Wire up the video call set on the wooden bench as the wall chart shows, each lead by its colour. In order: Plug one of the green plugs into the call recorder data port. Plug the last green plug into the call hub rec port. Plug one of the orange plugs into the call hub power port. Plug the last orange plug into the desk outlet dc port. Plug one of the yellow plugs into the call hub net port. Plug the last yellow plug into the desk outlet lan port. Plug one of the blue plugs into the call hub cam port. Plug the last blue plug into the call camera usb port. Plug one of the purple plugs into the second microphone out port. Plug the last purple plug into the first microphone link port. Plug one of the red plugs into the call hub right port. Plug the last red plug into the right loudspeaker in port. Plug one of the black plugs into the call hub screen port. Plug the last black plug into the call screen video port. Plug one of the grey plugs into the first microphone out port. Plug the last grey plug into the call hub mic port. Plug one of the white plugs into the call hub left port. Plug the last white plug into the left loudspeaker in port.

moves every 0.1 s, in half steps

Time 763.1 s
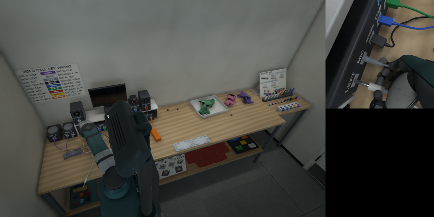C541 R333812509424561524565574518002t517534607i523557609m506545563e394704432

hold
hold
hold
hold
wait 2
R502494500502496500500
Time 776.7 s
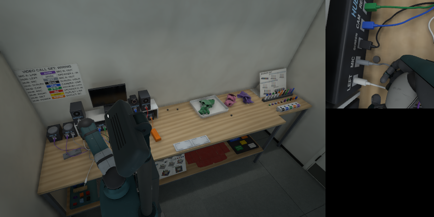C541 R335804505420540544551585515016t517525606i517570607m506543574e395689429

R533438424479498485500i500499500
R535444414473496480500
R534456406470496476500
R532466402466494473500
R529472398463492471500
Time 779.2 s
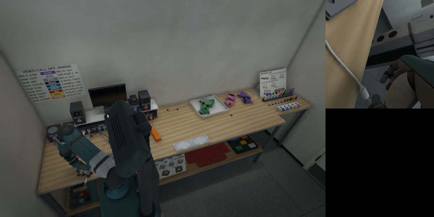C541 R367808413496591459600500491016t517525606i517569607m506543574e378684408

R504546487
R503534493
R500528498
R500524500
R500516500
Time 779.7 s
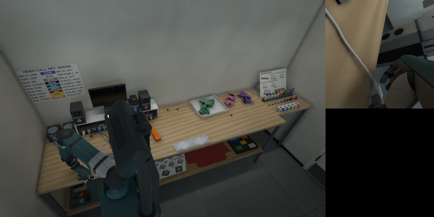C541 R368819411497591459600500492016t517525606i517569607m506543574e375691408

hold
hold
hold
Rt501504500i500496500
hold
Ri501495500
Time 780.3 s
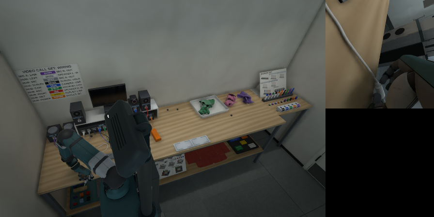C541 R368820411497591459600500492012t517528606i517567607m506543574e375692408

Rt501502500i501495500
Rt501502500
Rt500498500i500495500
Rt500497500i500495500
Ri500495500
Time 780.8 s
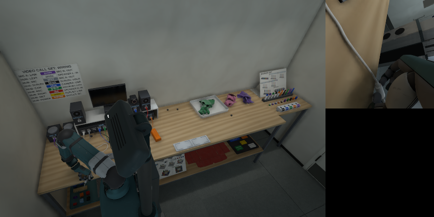C541 R368820411497591459600500492009t517528606i518559608m506543574e375692408

Rt500498501i501495500
Ri501495500
Ri500495500
Ri500495500
Rt500502500i500498499
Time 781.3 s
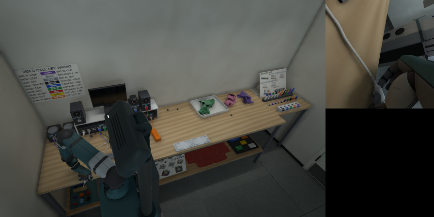C541 R368820411497591459600500492006t517527606i519554609m506543574e375692408

Rt501505499i501497497m500500497
Rt501508498i501495496
Rt501503499i501497497m500500497
Rt500500499m500500497
Rt500500499i501494496m500500497
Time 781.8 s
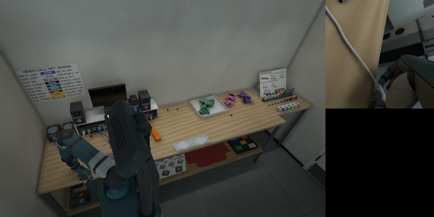C541 R368820411497591459600500492003t517531606i519555608m506543570e375692408

Rt500499500i501496498m500500497
Rm500500497
Rm500500497
Rt500502500i500495498m501500497
hold
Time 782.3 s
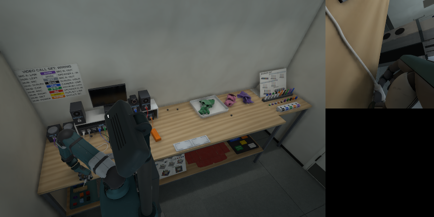C541 R368820411497591459600500492004t517530606i519555608m506544565e375692408

Rm500501498
Rt500502499i501494497
R500490500t500504498i501493496
R502470500i502492495m500501499
R502456500t500501499i501494497
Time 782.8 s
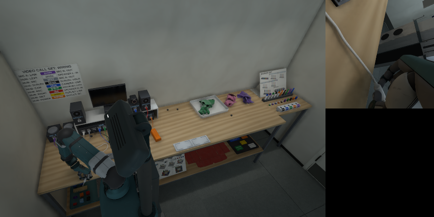C541 R368816411497591460600500492004t517532606i519555609m506545563e376689408

R500454500
R500466500
R498484500
Ri501495497
hold
hold
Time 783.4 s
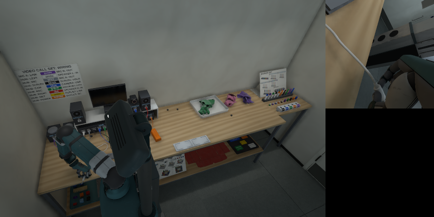C541 R368810411497591459600500492004t517531606i519555608m506545563e377684407

hold
hold
R500500498
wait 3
R496474513494492511500
R490446528485482522500
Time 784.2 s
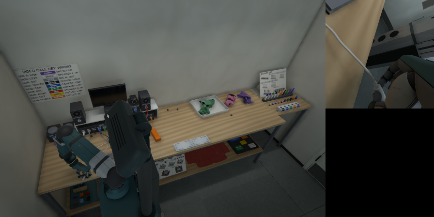C541 R367809411495591458600503495004t517531606i519555608m506545563e378682407

R486428541480472531500t500502499i501494497
R485424547479466536500t500503498i502493496
R485432547481464537500t500504498
R485444545483460537500t500505497i502491494
R486456541485458535500t500503498i501492495
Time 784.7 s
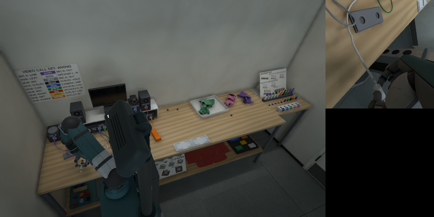C541 R363790422485578440591535522003t518532606i521555609m506545563e389668410

R486464541489458534500t499500499i499494497
R486472539491456534500
R488474538493454531500t500500499i499494496
R488476538492452529500
R488478538494452529500
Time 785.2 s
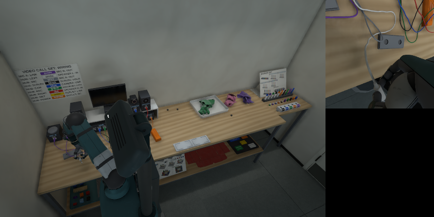C541 R360782432491568427562561549004t517531606i519555608m506545563e394663412

R486478539498450529500
R487480536500450526500
R487480536500450524500
R488482538502448524500
R486484539504448524500
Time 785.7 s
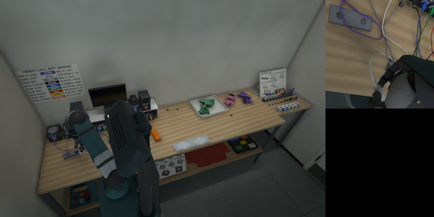C541 R357777442509567426517572567004t518530606i519554608m506545563e397662413

R486486539505448521500t499502499
R486488539505448519500t499503498i501493496
R486490539507446517500i501494497
R486490539507446517500t500503498i502493496
R487490536508446515500t500504498i502492495
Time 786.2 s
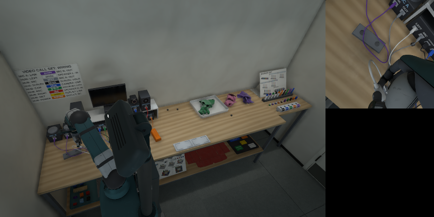C541 R354774453531573440471568568004t517531606i519555609m506545563e398663414

R485490537510446515500t500505497
R487492536512446512500t500505497i501490494
R485492537512446512500t500505496i501489493
R485492537514446510500i501489493
R484492539515446508500
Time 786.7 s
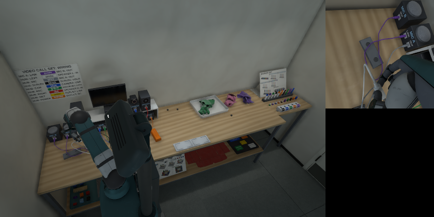C541 R351772464546583467434556549003t517533606i519556609m506545563e398663415

R484494541515446508500
R484498543517446506500
R484498543517450506500
R490500526510468502500
R497500509504488501500
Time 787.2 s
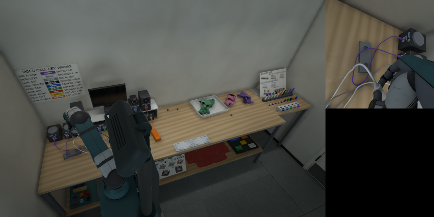C541 R347771475549587500415548523003t518533606i519556609m506545563e397666416

Rt500503497i502490494
Rt499500499i501493496
R500500502502498500500t499499499
R493502521508480501500
R486502541516460502500
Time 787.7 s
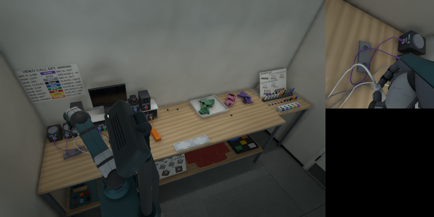C541 R347771476548587503414547521004t517531606i519555609m506545563e397666417

R483504549520450501500t500502498
R482506551522448501500t500503498i502493496
R482508553524448498500t500504498i502492495
R480508556526448498500t500505498i502491495
R479510562526450496500t500505497i501490494
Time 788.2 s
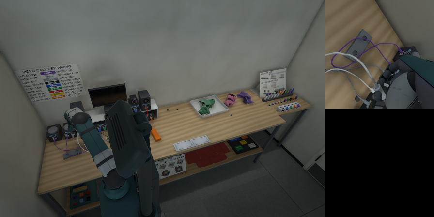C541 R341773491539583540412546489003t517532606i520555609m506545563e396671420

R478510566525454494500t500505497i501489493
R479512562517470495500i500490493
R481512549508488499500i501489493
R490508528
R498502510502500502500
